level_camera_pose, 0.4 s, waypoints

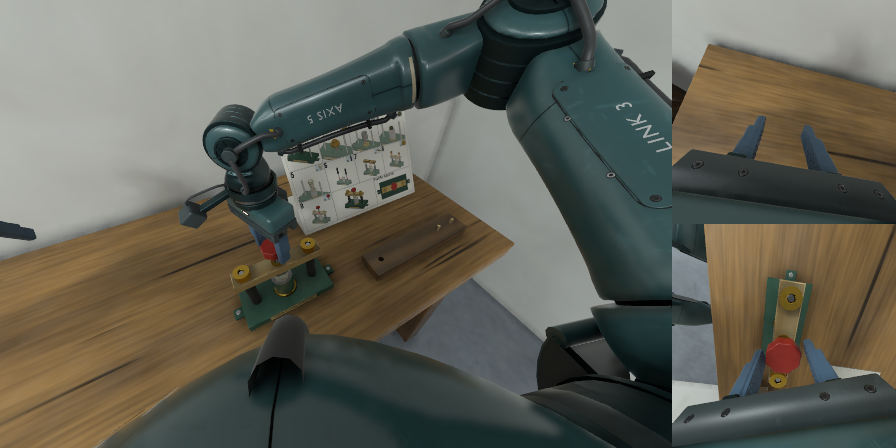R -118 330 257, -1 100 0, -78 0 62, 53. L -566 292 242, -29 81 51, 86 -1 50, 50. Base. Head -11 46. Camera 498, 0 72 69, 100 0 0
R470583314499600500422500562053 L359573310471581551586499550050 B500500500 E500500

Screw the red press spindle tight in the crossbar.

R471583314500600500403500474053
